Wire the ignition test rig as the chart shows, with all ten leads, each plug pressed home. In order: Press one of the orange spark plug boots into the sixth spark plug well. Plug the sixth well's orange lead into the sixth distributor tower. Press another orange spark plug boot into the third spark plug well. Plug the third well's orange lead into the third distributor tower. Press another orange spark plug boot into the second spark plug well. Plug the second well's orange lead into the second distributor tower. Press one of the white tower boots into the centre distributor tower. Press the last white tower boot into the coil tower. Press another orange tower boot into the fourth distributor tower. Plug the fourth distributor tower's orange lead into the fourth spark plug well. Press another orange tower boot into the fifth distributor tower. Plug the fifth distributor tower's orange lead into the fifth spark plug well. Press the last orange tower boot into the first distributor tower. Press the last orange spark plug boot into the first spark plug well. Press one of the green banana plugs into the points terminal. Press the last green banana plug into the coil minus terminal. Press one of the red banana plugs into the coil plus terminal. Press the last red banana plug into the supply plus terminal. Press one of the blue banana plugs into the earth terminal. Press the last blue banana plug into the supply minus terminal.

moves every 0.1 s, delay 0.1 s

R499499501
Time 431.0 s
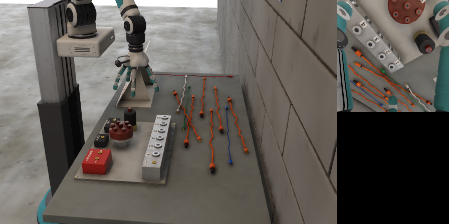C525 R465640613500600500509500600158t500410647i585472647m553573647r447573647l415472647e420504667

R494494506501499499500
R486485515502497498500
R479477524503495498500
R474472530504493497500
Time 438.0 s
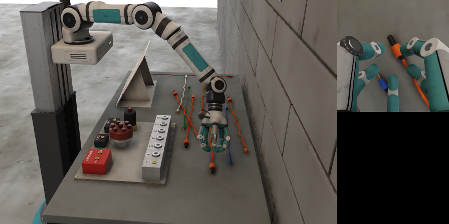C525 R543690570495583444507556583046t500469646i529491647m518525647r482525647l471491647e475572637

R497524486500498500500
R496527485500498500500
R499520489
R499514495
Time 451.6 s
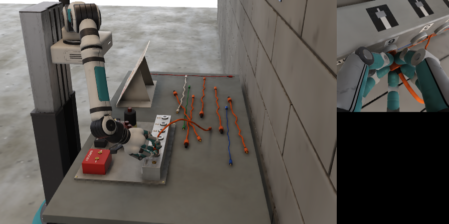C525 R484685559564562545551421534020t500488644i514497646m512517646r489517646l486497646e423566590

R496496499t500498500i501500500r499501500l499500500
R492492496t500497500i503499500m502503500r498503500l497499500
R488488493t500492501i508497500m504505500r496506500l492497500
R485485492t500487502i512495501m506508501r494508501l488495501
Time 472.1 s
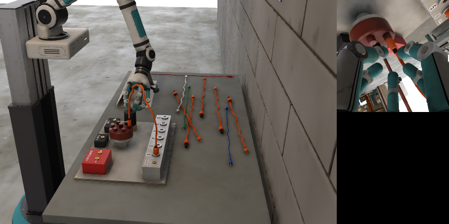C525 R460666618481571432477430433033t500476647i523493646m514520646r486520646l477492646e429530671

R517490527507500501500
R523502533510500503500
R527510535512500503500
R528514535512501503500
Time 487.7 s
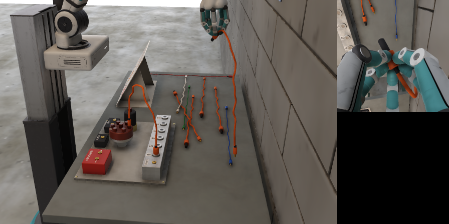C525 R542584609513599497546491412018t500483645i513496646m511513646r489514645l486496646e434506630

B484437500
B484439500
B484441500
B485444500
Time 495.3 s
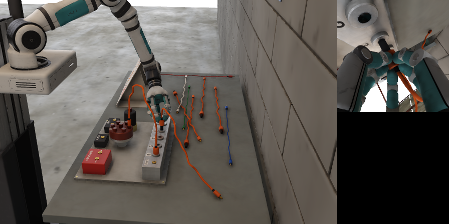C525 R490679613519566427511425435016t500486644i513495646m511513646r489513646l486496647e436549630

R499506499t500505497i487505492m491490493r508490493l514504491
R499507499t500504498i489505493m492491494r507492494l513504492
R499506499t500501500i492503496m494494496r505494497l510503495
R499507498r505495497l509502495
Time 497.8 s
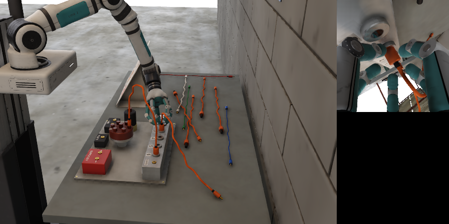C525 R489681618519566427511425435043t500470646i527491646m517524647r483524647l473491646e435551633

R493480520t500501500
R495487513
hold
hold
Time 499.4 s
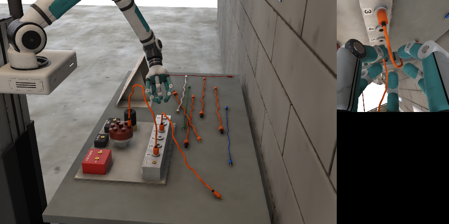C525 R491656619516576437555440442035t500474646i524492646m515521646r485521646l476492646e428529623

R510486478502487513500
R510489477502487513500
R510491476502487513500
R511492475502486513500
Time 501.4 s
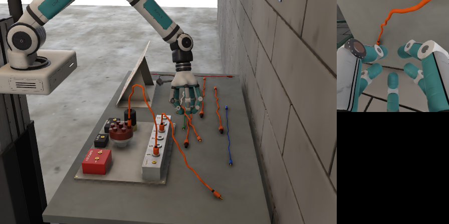C525 R517648567510592463590508544036t500474646i524492646m515521646r485521646l476492646e434523586

R510500475500482505500
R510501476500482504500
R510502476500481504500
R510502475500481504500
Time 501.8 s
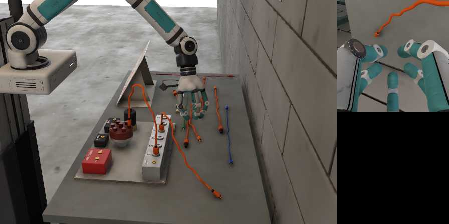C525 R522649557513593466573514566036t500474646i524492646m515521646r485521646l476492646e436525581

R510502476499481504500
R509504476499482504500
R510504477499482503500
R510505477498481503500
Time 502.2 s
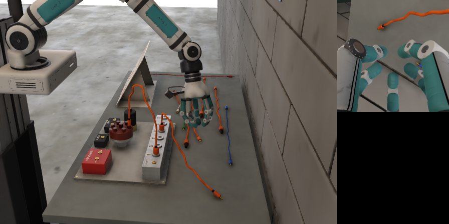C525 R526651548515594469554518582036t500474646i524492646m515521646r485521646l476492646e438527576

R509506478498481503500
R509507479498481503500
R508508479497481503500
R508510480497481503500
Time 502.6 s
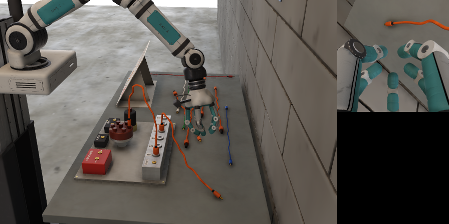C525 R532655538520594471525524594036t500474646i524492646m515521646r485521646l476492646e441532570

R507512481497482503500
R507513483497482503500
R506515484497482503500
R505516487497481503500
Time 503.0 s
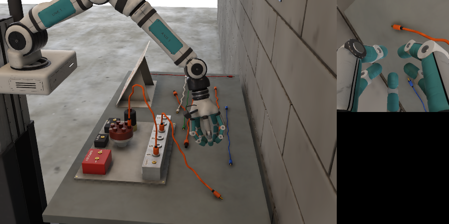C525 R535660531522594473500528596036t500474646i524492646m515521646r485521646l476492646e443537567

R504518489497481503500
R503519490496482504500
R503519491496482503500
R503519492497482503500
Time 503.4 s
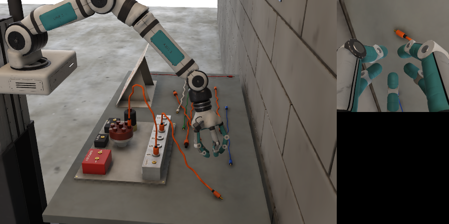C525 R537668526524594474472532591036t500474646i524492646m515521646r485521646l476492646e446543563

R502519492497482503500
R502519493496482503500
R502520493496481503500
R501520494496481503500
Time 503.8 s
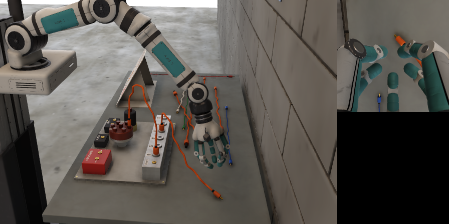C525 R539678523526594477444534575036t500474646i524492646m515521646r485521646l476492646e449552559

R501521495496483503500
R501525496497486502500
R500527498498490502500
R499517499499495501500
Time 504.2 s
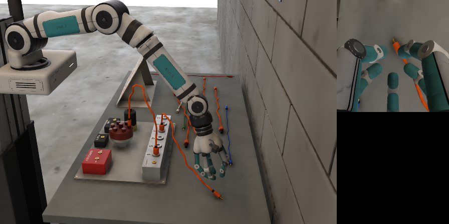C525 R540688521527594478429535561036t500474646i524492646m515521646r485521646l476492646e450559558

R499505500
hold
hold
hold
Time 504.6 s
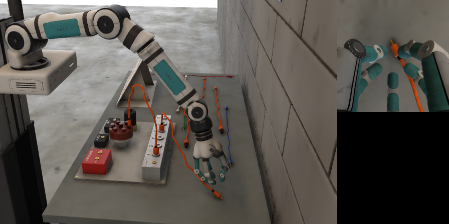C525 R540691521527594478427535559036t500474646i524492646m515521646r485521646l476492646e451563557

hold
hold
R499500501
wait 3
R500512499
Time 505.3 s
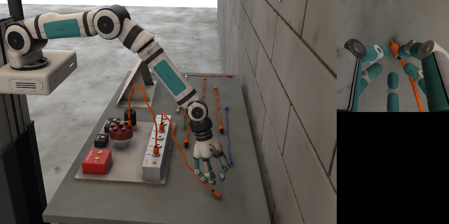C525 R540691522527594478427535559036t500474646i524492646m515521646r485521646l476492646e451563557

R502525498
R503528497
R504520496
R503513496
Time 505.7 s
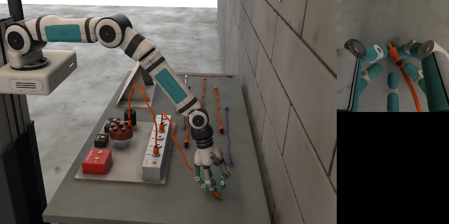C525 R541701521527594478427534559036t500474646i524492646m515521646r485521646l476492646e453573557

R502508497499499500500
R501505498
R500504500
R500502500
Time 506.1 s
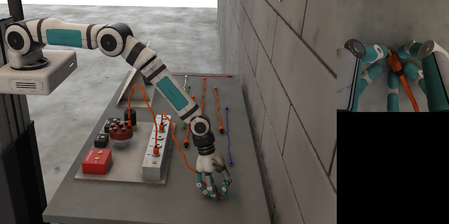C525 R542704520527594478427535558036t500474646i524492646m515521646r485521646l476492646e453577556

Rt500501500i499501500m499499500r500499500l501500500
R498499500t500504500i496502500m497496500r502496500l504501500
R497499501
R497499501t500504500i496501500m497496500r503496500l504501500
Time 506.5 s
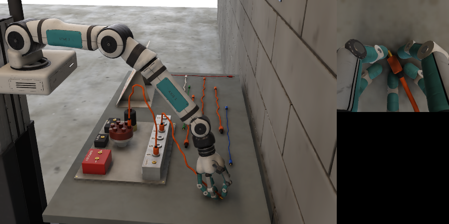C525 R542705520527594478427535558033t500475646i523492646m515520647r485520646l477492646e453578556

R498500502t500504500i496501500m497496500r503496500l504502500
R498500502t500504500i496501500m497496500r503496500l504502500
R497500501t500504500i496501500m497496500r503496500l504502500
R497499501t500504500i495501500m497496500r503496500l505501500
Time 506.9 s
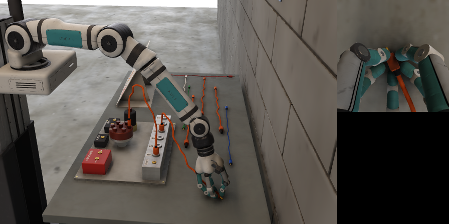C525 R542705520527594478427535558022t500481646i518494646m511515647r489515647l482494646e453577557

R497500501t500499500i495502500m500500499r501500500l505501500
Ri495502500r500501499l505501500
Ri495502500m500501499l505502500
Rt500504498i496501498m497496498r504496498l504501498
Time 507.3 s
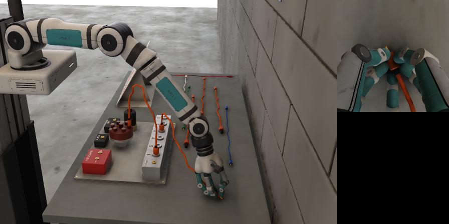C525 R541705521527594478427535558021t500480647i514495647m511514647r489514647l486495647e453577557

Rt500508496i491503494m493491495r507490495l508503494
Rt500508496i490503493r508490494l509503493
Rt500508497i489504493m493492495r507490494l510503493
Rt500508496i488504492m492491494l511504493
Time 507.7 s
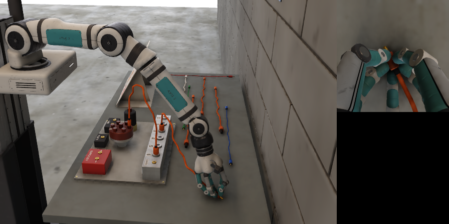C525 R541706521527594478427535558017t500482646i513496646m510512646r490513646l487496646e453577557

Rt500509496i487505492m492490493r508489493l512504493
R499496500t500510495i486505491m491490493r509489492l513505492
R499491500i485506490m491489492r510488491l515505491
R499484500t500510495i484506489m490488491r510487491l516506490
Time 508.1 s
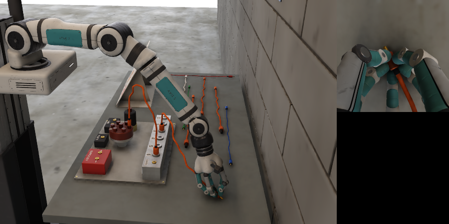C525 R541705521527594478427535558016t500483646i512496646m509512646r491512646l488496646e453576557

R499480500t500511494i483506488m489487490r510486490l517506489
R499475500t500512493i482507487m488486489r511485489l518506488
R499474500t500513493i481507487r512484489
R499482500i480507486m487485488r512484488l520507487
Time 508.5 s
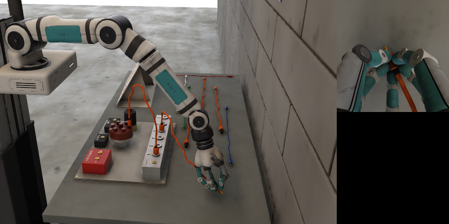C525 R541696521527594478427535558015t500483646i512496646m509511645r491512646l488496646e452567557

R499493500t500514492i479508485m487484487r513483487l521507485
Rt500515492i478508484m486483487r513482486l521508485
hold
hold
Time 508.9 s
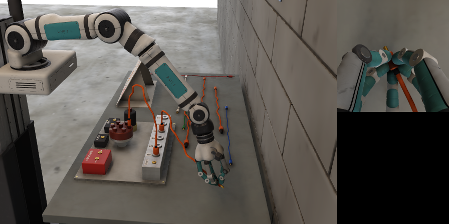C525 R541693521527594478427535558015t500483646i512496646m509511645r491512646l488496646e452566557

R496485499501504499500
R492473498502508498500
R488471496503513498500
R484477494504517499500
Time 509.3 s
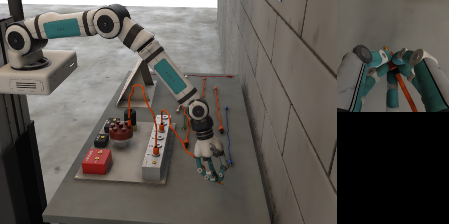C525 R539686520527594477432535565015t500483646i512496646m509511645r491511646l488496646e450557557

R482480493504518499500
R481482493503518499500
R480483493503518499500
R480483493503518499500
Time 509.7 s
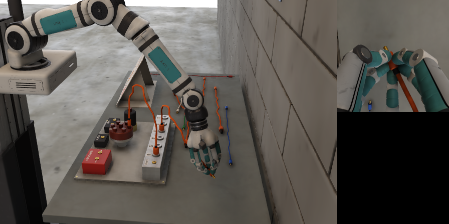C525 R532678517523594476453532582015t500483646i512496646m509511645r491511646l488496646e446548556

R479484494503519499500
R478485495503519499500
R476487497503518499500
R475488499503518499500
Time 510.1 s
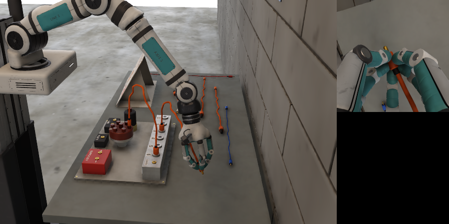C525 R524673515518595475475529592015t500483646i512496646m509511645r491511646l488496646e443542556

R474489500503518500500
R474490501503519500500
R473491503502519500500t500515491m485484487
R473492504502518500500
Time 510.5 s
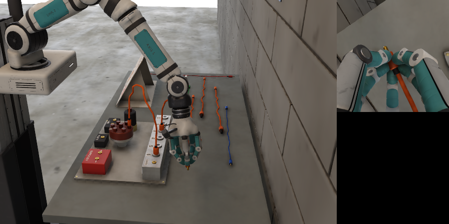C525 R513668515512596475502525597015t500483646i512496646m509511645r491511646l488496646e438535556

R473492505502518500500
R473493505501519500500
R473494505501519501500
R472494506501518501500
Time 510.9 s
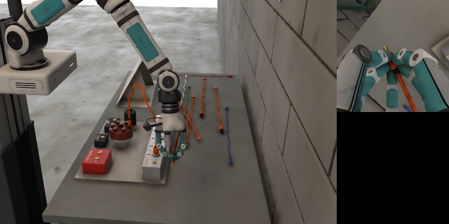C525 R500665517505597474532523592015t500483646i511496646m509511645r491511646l488496646e433527558

R472494507500518500500
R472495507500519500500
R472496508500519500500
R472496508499518501500
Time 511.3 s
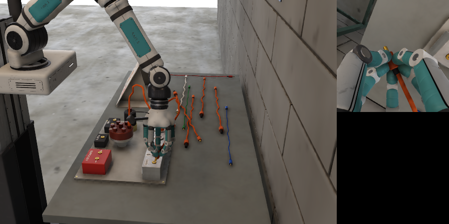C525 R488663520498597475556522580015t500483646i511496646m509511645r491511646l488496646e429522559

R472496508499518501500
R472496508499519500500
R472496509498519500500
R471497510498518501500
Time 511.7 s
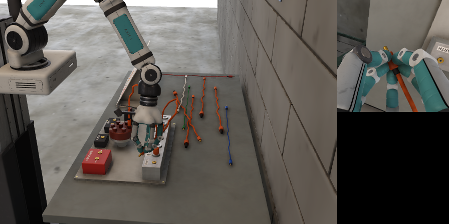C525 R477662523491596474574523563015t500483646i511496646m509511645r490511646l488496646e426519561

R471497511498518501500
R471497513497519501500m485484486r513483487l522508484
R471496515496518500500
R470496517496518500500
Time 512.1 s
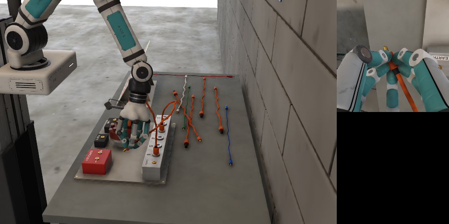C525 R463660529482595474589526536015t500483646i511496646m509511645r490511646l488496646e422514564

R470496519495518501500
R470497522494518501500
R471497526493517500500
R471497531492516500500
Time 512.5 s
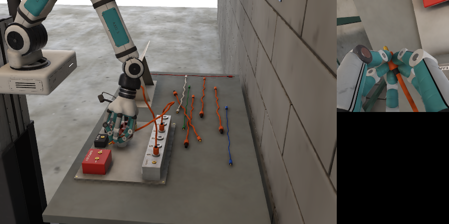C525 R451659537475593472595528509015t500483646i511496646m509511645r490511646l488496646e419511569

R472497538490515499500
R474498544489513498500
R478499549488510496500
R482499551487507494500
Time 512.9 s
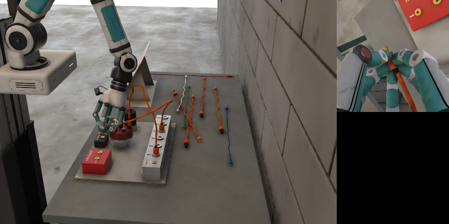C525 R439658555471588463596525485015t500483646i511496646m509511645r490511646l488496646e418509582

R488499552487505492500
R491499551488503489500
R494499549489501487500
R496499547491501485500
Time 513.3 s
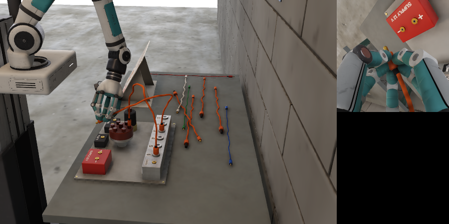C525 R435658577481583447597507476015t500483646i511496646m509511645r490511646l488496646e416509601

R498498545494502483500
R500497542496502482500
R502496539498503482500
R503496536500505482500
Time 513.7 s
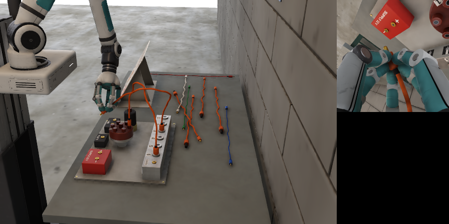C525 R435657596500580439595480475015t500483646i511496646m509511645r490511646l488496646e409510615

R505495533502506483500
R507494530503507484500
R509494527504508484500
R511494525505509484500
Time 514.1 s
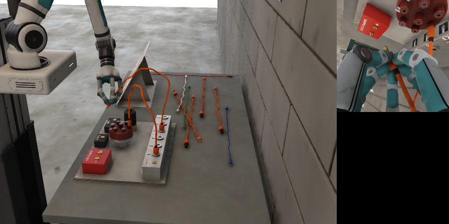C525 R438654610515579441584458465015t500483646i511496646m509511645r490511646l488496646e403510621

R511494523506510485500
R512494523506510485500
R513496522506511486500
R514498519505511487500
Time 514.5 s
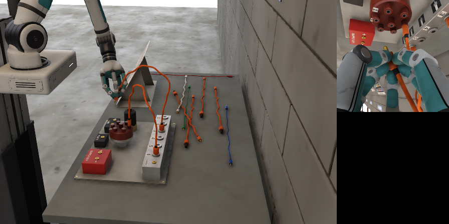C525 R444652621524579444566444450015t500483646i511496646m509511645r490511646l488496646e401510623

R513505509504513488500
R512512498502515490500
R509516489500516491500
R506517485499515491500
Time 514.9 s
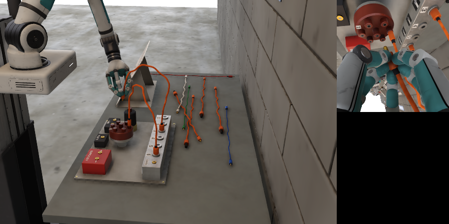C525 R449655624526578443547438437015t500483646i511496646m509511645r490511646l488496646e405514626

R502512489500510494500
hold
hold
hold
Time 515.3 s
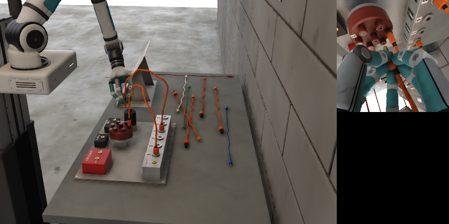C525 R451660620523576439531435431015t500483646i511496646m509511645r490511646l488496646e410518629

hold
hold
hold
R500499498
